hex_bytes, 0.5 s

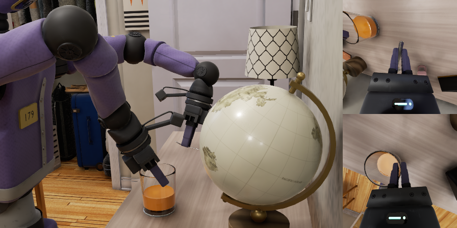R -38 367 820, 47 87 15, 30 1 -95, 6. L 22 349 999, -32 91 -25, 28 34 90, 7. Camera 1221, -1 26 96, 100 5 0

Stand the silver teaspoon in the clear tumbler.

800800800800800800EC28D16E1677ABAA41509FF8
